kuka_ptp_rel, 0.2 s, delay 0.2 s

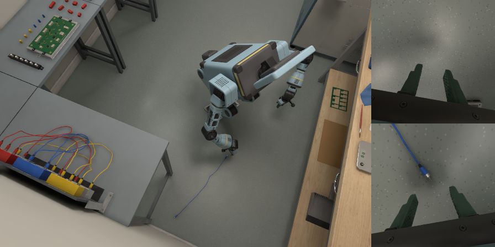R joints 66 35 -73 74 37 -51 -37, 407 -263 79, 0 0 -100, -100 7 0, 60. L joints 86 64 -96 108 44 -52 -128, 379 343 219, 0 0 -100, -18 -98 0, 40. Torso joints 46. Base. Camera 643 -936 2174, -31 23 -92, 61 79 0

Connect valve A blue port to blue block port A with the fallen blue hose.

R: PTP_REL {A1 1.08, A2 -0.62, A3 -2.16, A4 -2.28, A5 0.78, A6 1.56, A7 -7.09}
